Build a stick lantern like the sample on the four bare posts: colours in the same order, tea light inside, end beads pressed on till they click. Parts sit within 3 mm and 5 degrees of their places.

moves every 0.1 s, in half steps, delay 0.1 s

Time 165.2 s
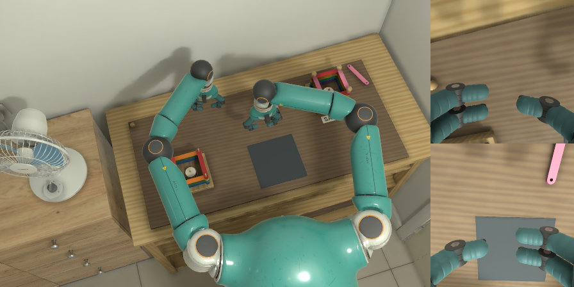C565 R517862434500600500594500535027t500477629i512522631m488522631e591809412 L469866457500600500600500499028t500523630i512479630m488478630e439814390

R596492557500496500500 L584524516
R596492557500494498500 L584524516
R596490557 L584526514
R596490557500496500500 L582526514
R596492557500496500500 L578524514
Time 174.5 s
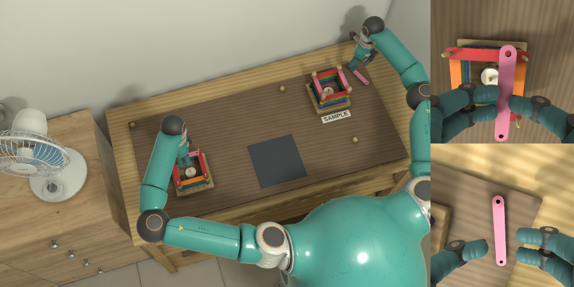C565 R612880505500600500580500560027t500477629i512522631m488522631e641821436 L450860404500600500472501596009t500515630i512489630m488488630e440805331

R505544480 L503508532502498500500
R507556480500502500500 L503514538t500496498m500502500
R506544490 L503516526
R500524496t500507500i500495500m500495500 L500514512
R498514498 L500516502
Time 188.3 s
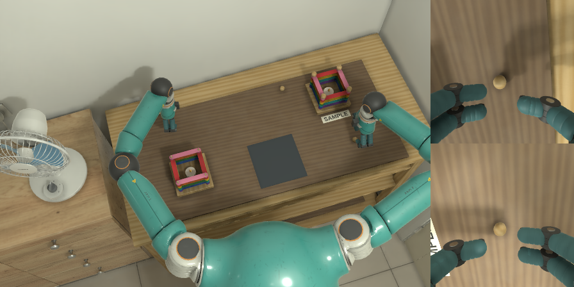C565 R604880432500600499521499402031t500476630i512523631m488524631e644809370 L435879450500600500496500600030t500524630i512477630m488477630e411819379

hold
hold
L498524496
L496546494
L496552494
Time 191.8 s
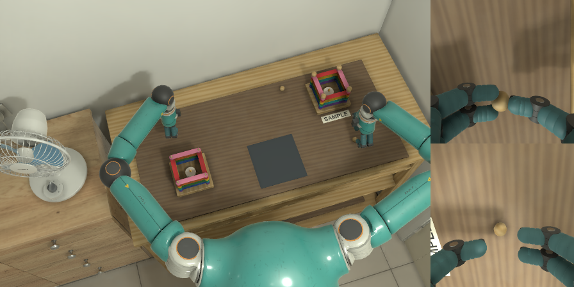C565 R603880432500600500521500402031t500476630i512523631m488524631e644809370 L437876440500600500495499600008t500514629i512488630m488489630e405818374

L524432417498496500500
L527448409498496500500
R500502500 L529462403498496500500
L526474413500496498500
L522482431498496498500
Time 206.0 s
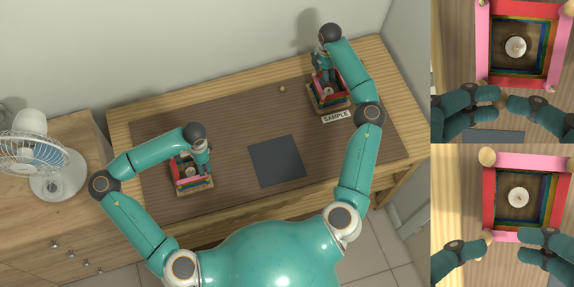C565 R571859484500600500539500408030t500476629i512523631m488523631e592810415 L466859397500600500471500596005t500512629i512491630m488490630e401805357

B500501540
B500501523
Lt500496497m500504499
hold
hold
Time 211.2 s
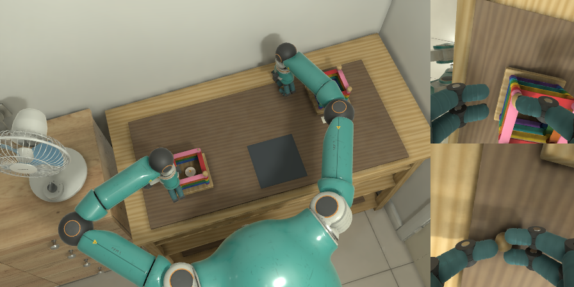C565 R539890489500600500553500415005t500487628i512511630m488509630e576824424 L443858374500600500457500590026t500522629i512479631m488479631e385805326

R475458477 L490490438e486482444
R455452459498498500500 L495494468
R436454442
R426464432500498500500
R422474428500498500500
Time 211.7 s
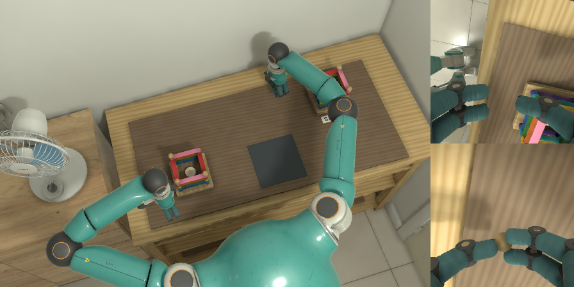C565 R531880482500600500554500416005t500487628i512511630m488509630e578818424 L440856360500600500456500590026t500522629i512479631m488479631e382801314

R420480424
R420482424498498500500
R418480426e468484503
R418480424498498502500
R420480426498496502500
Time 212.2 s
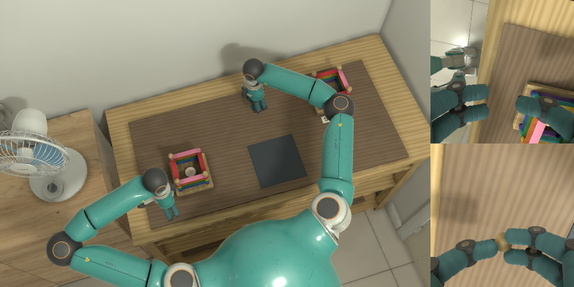C565 R508873460501600500556500417005t500487628i512511630m488508630e574815424 L440856360500600500456500590026t500522629i512479631m488479631e382801314

R420480426 L500500500
R420480424500498500500
R420480426500498500500
R418480424
R420480426498498500500
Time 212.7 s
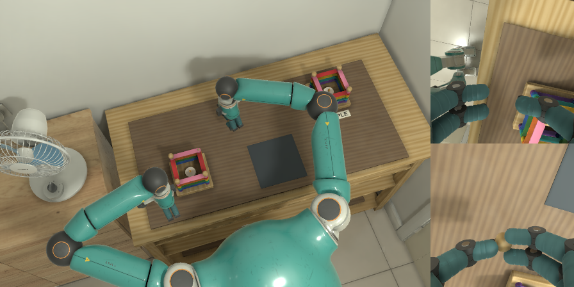C565 R487868439500600500558500418005t500487628i512511630m488508630e560812425 L440856360500600500456500590026t500522629i512479631m488479631e382801314

R422480426
R420480424500498500500t500504499i500495498m500497499e421480482
R420482424500496500500
R422482428
R438486442
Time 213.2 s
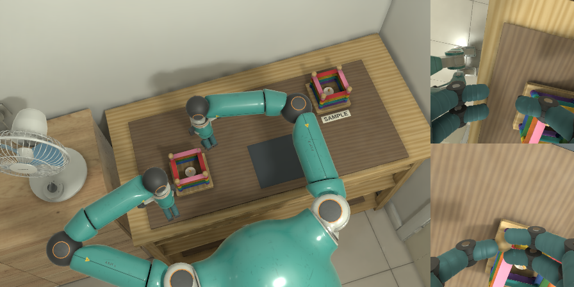C565 R467863421501600500559500419005t500487629i512510630m488508630e539808421 L440856360500600500456500590026t500522629i512479631m488479631e382801314

R461490463
R481496483
R494498494
hold
hold
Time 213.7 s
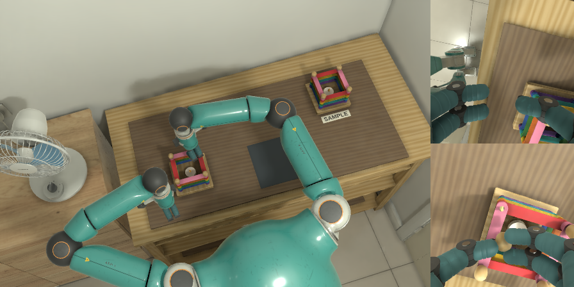C565 R456860410501600500560500420005t500487629i512510630m488508630e529807417 L440856360500600500456500590026t500522629i512479631m488479631e382801314

R518506515
R537512529
R533514525
R516514514
R504516504
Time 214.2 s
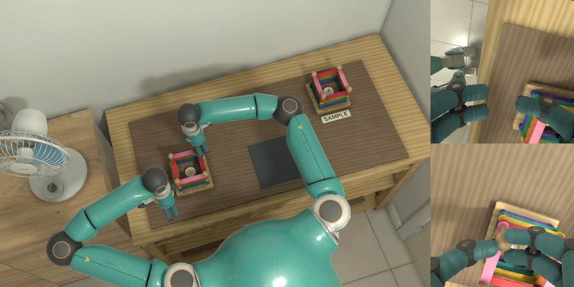C565 R461862414500600500560500420005t500487629i512510630m488508630e535808419 L441856360500600500456500590026t500522629i512479631m488479631e382801314

R500516500
R500512500
R500506500t500503499i500496498m500498499
R500504500t500501500i500499500m500499500
R500504500t500499500i500501500m500501500
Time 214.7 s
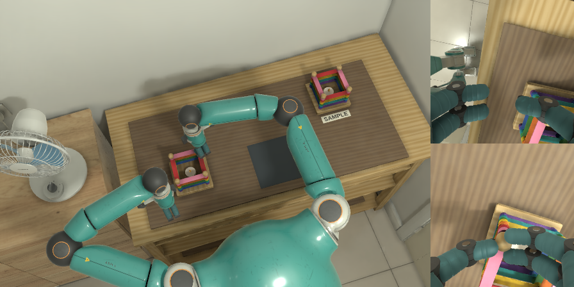C565 R461865415500600500560500420005t500487629i512510630m488508630e536810420 L440856360500600500456500590026t500522629i512479631m488479631e382801314

R500504500t500498500i500502500m500502500
Rt500497499i500503499m500504499
Rt500495500i500504500m500505500
Rt500491500i500510500m500513500
Rt500494500
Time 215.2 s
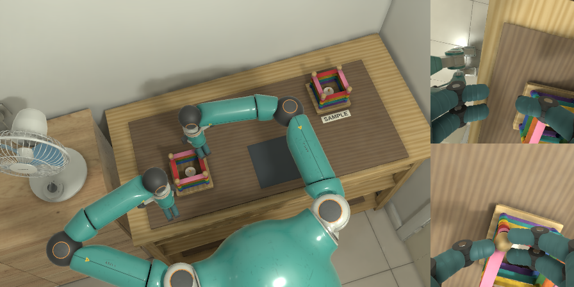C565 R461866415500600500560500420013t500483629i512514630m488512630e536810420 L440856360500600500456500590026t500522629i512479631m488479631e382801314

Ri500506500m500507500
Ri500502500
R500490500 L488500494
R500472500 L462500483
R500464500 L433500470
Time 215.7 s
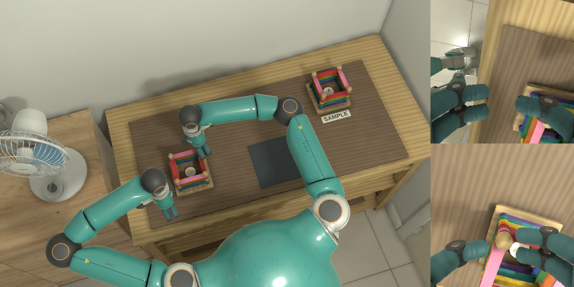C565 R461864415500600500560500420026t500478629i512521631m488521630e536810420 L438856359500600500456500590026t500522629i512479631m488479631e381802313

R498470502 L413500460
R498482504 L401500457
L395500457500500502500
L405500461
R500500500 L425500466
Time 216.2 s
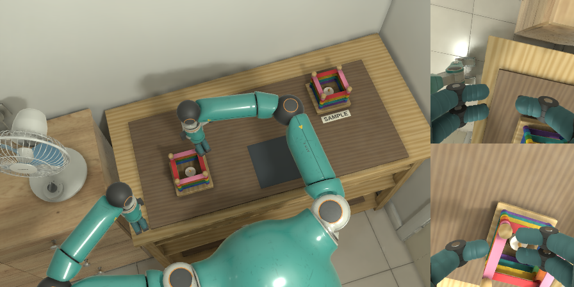C565 R461859415500600500560500420026t500478629i512521631m488521630e535807419 L414856349501600500456500590026t500522629i512479631m488479631e379801285

L449500477
L478500491
hold
hold
hold
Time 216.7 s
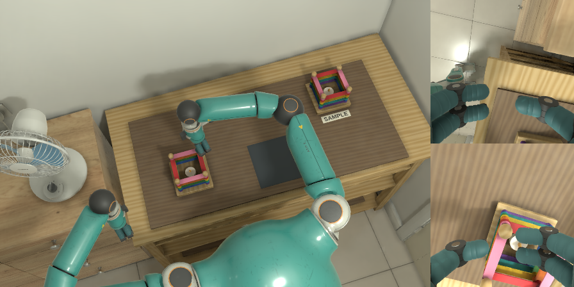C565 R461859415500600500560500420026t500478629i512521631m488521630e535807419 L405856345500600500456500590026t500522629i512479631m488479631e382800274

R500504500t500504500i500497500m500497500
R500508500t500506500i500495500m500495500
R500510500 L500500500
R500508500i500495500m500495500
R500508500t500502500i500495500m500495500
R500508500t500502500i500495500m500495500
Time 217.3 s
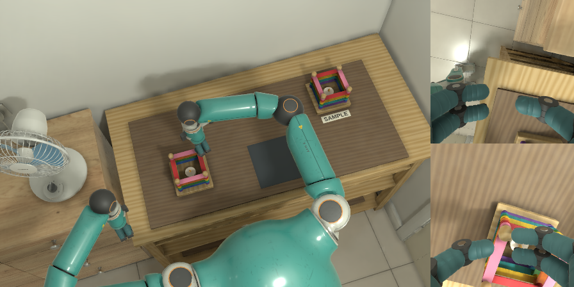C565 R461861415500600500560500420016t500483629i512517631m488516630e535808419 L405856345500600500456500590026t500522629i512479631m488479631e382800274

R500514500t500503500i500495500m500495500
R500520500t500503500i500495500m500495500
R500536500t500504500i500495500m500495500
R500540500t500504500i500495500m500495500
R500506502500500500500t500504500
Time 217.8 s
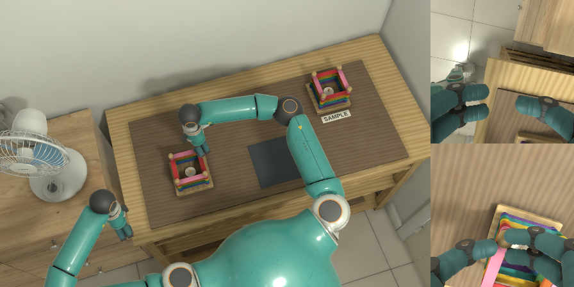C565 R461865415500600500560500420005t500487629i512509629m488509629e536810420 L405856345500600500456500590026t500522629i512479631m488479631e382800274

R492470502t500500499
R458466493t500500499i500497502m500497502
R425478476t500509494i500494496m500494496
R409492469502502500500t500519488i500488491m500487491
R411498473t500524481i500483486m500483486
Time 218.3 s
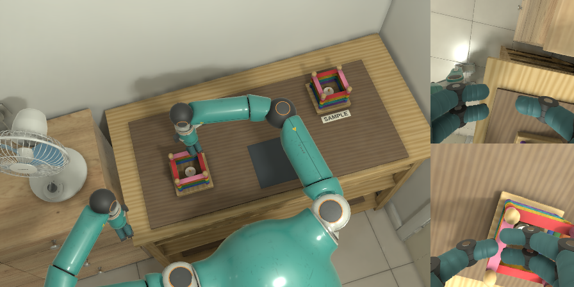C565 R453860413500600499560499420000t500489629i512505630m488504630e527808416 L406856345500600500456500590026t500522629i512479631m488479631e382800274

R433510482t500519486i500485490m500485490
R460522489500502502500t500515489i500486492
R482540497t500514491
R494552498t500511494i500490495m500490495
R498540500t500505498i500496498m500496498
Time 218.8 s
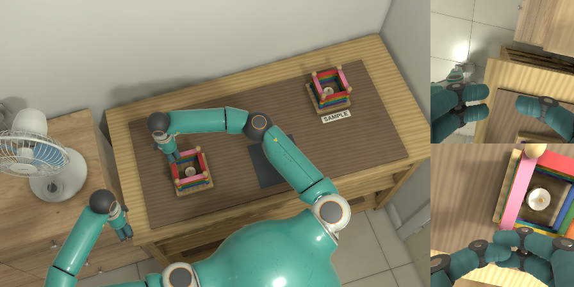C565 R438865408500600500558500419000t500500624i512499627m488499627e512811407 L405856345500600500456500590026t500522629i512479631m488479631e382800274

R500530498t500511493i500490494m500490494
R500500498t500514491i500487492m500487492
R502468492t500514492
R511462460t500508496i500493496m500493496
R524474425t500497504i500503502m500503502
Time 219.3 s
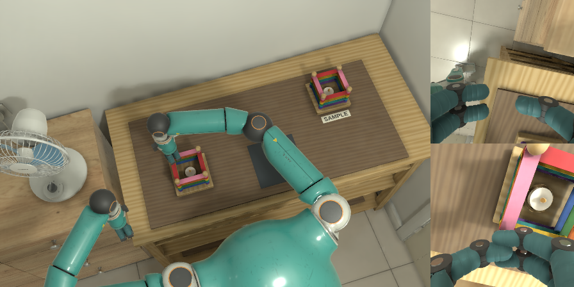C565 R437863408500600500558500419000t500501624i512499627m488499627e512810407 L405856345500600500456500590026t500522629i512479631m488479631e382800274

R531494407500502500500t500495505i500504503m500504503
R527498411t500498502i500501501m500501501
R520508431
R513522458498502498500t500496502i500503501m500502501
R505542482t500495502m500503501 L500500500
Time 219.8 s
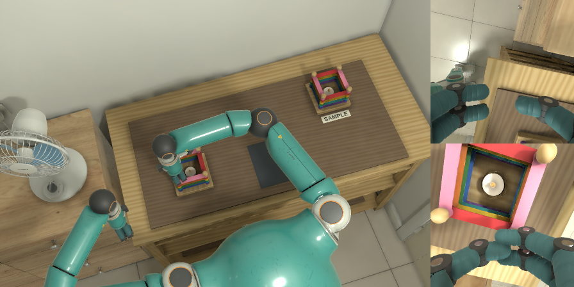C565 R444861387499600501558501418000t500500626i512501629m488501629e516807409 L405856345500600500456500590026t500522629i512479631m488479631e382800274

R502552496i500504501m500504501
R500540500
R502534500t500505498i500496498m500496498
R500500502t500512493i500490494m500490494
R508468504t500516490i500486492m500486492
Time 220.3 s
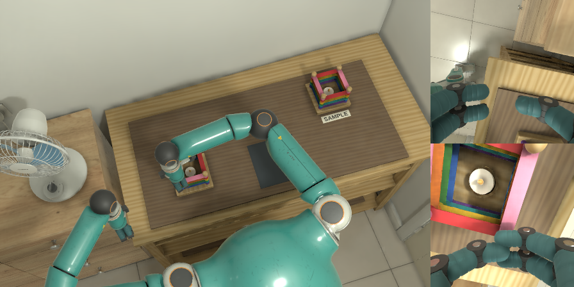C565 R445865385499600500557501418000t500498623i512501626m488501626e516810409 L406856345500600500456500590026t500522629i512479631m488479631e382800274

R538462511500500500500
R575476522t500507497i500493497m500493497
R593496529500502500500t500500501i500499500m500499500e583488544
R589498529t500498502i500501501m500501501
R567508520t500498503i500501501m500501501
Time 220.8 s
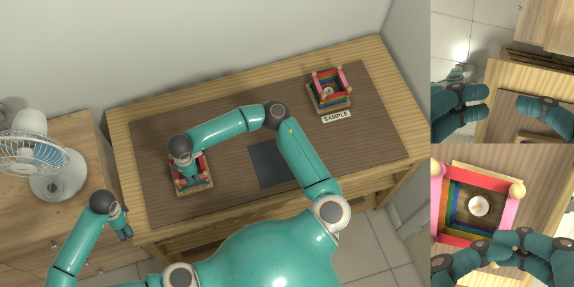C565 R458860389499600500556501417000t500501625i512500628m488500628e528806416 L406856345500600500456500590026t500522629i512479631m488479631e382800274

R542522511500502498500t500503499i500497498m500497498
R520542505t500502499i500497498m500497498
R504552502t500496502i500502500m500502500
R500540500m500502501
R502538500498500498500t500514490i500487491m500487491
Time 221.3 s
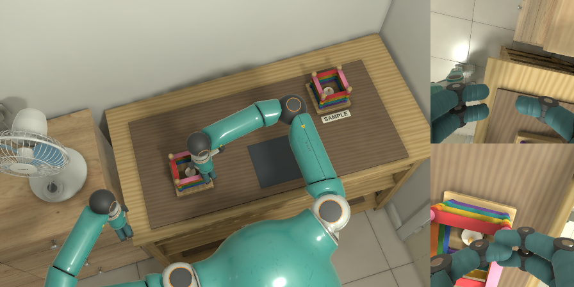C565 R468865392499600501555501417000t500500624i512500628m488500628e538808420 L405856345500600500456500590026t500522629i512479631m488479631e382800274

Rt500515491
R502536500
Rt500513494i500488494m500488494
Rt500513495
R504526496t500513494m500488495 Lt500504500i500496500m500496500
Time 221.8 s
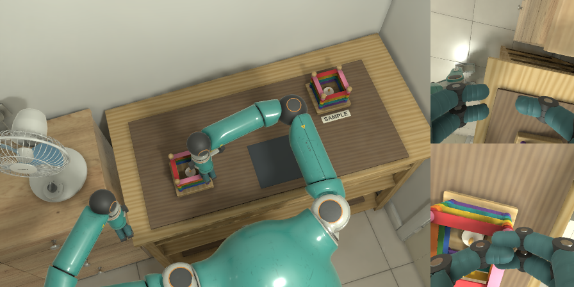C565 R468866392499600500555501417000t500502620i512499625m488499624e538809420 L406856345500600500456500590026t500522629i512479631m488479631e382800274

R504496496t500504505i500499504m500499504 Lt500512501i500488501m500488501
R506460502t500481518i500519513m500520515 Lt500515507i500484508m500483508
R519432529t500457521i500537518m500534516 Lt500513508
R534424559t500459518i500537514m500537515 Lt500507506i500492506
R544444579500502500500t500465510i500534509m500534509
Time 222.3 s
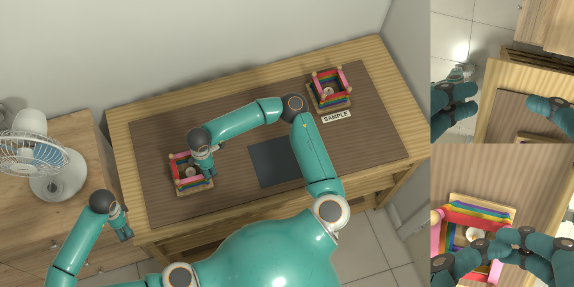C565 R470858395500600500555500417000t500492634i512509636m488509636e540805420 L405856345500600500456500590054t500536635i512465637m488464637e382800274

R548460587t500485502
R550468587500502500500
R546470581
R529482549502502500500t500499499 Lt500501500
R511494518
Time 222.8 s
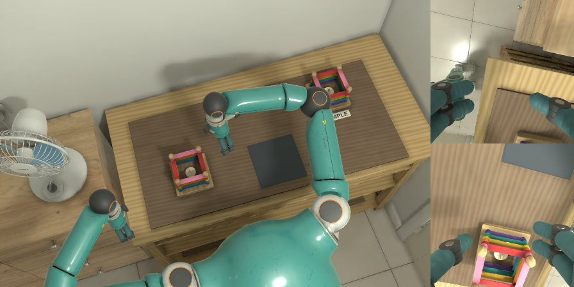C565 R482847416500600499554500416069t500457645i512543645m488542645e556802422 L405856345500600500456500590060t500538638i512462639m488462639e382800274

hold
hold
hold
hold
hold
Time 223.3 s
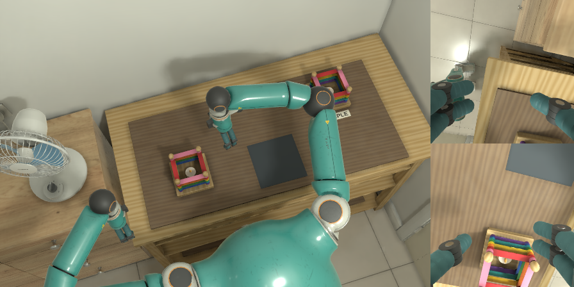C565 R484846418500600500554500416069t500456644i512543645m488543645e557801422 L405856345500600500456500590060t500539638i512462639m488462639e382800274

hold
hold
hold
hold
hold
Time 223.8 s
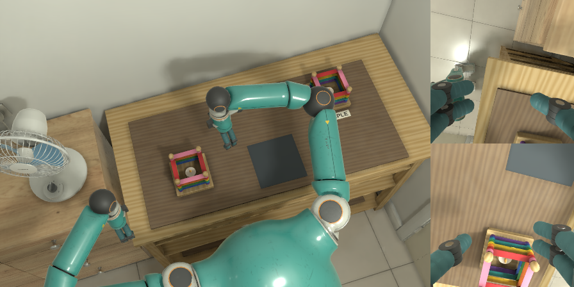C565 R484846418500600500554501416069t500456644i512543645m488543645e557801422 L405856345500600500456500590060t500539638i512462639m488462639e382800274

done
